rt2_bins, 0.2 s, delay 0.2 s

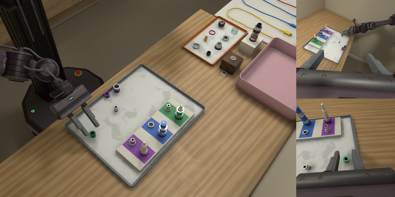R 588 -281 52, 77 -9 -64, -11 -99 0, 31. L 535 185 316, 7 -89 -45, -96 -18 21, 110. Camera 952 -529 790, -32 49 -81, 81 59 4

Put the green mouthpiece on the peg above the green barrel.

0 128 128 115 128 128 128 184 128 128 128 128 128 128 0
